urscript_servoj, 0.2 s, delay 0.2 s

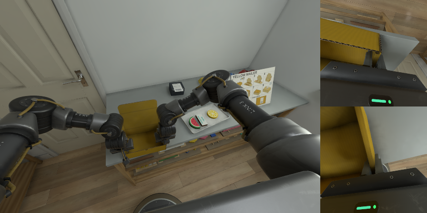R joints 84 11 -120 106 -61 -26 -1, 461 -101 850, 21 1 -98, 6 -100 0, 9. L joints 81 15 -116 111 -68 -30 9, 442 128 853, 21 2 -98, -7 100 0, 9. Torso joints 817. Base. Head -11 46. Camera 129 -15 1514, 68 -13 -72, -19 -98 0
servoj([1.4614, 0.1927, -2.0992, 1.8439, -1.0607, -0.4578, -0.0199]) # right
rq_move(234) # right
servoj([1.4154, 0.2615, -2.0311, 1.9336, -1.1827, -0.5225, 0.1512]) # left
rq_move(234) # left
set_torso([0.817])
set_base([0.000, 0.000, 0.0000])
set_head([-0.1948, 0.8066])

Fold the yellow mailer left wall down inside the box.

servoj([1.4732, 0.3282, -2.1204, 1.8459, -0.9971, -0.4500, -0.1472]) # right
rq_move(246) # right
servoj([1.4157, 0.1412, -2.0021, 1.7647, -1.1681, -0.4436, 0.0968]) # left
rq_move(245) # left
set_torso([0.818])
set_base([0.000, 0.000, -0.0006])
